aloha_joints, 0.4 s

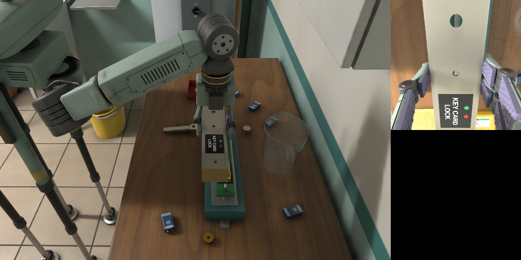R joints 65 117 -74 76 -66 111 -76, 712 -197 197, 0 1 -100, 100 9 0, 58. Torso joints 611. Base. Camera 730 -742 702, -9 73 -68, 99 10 -2
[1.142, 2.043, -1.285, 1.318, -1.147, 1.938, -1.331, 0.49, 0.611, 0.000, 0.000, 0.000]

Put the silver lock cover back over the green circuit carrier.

[1.066, 2.012, -1.334, 1.293, -1.189, 1.894, -1.313, 0.42, 0.611, 0.000, 0.000, 0.000]
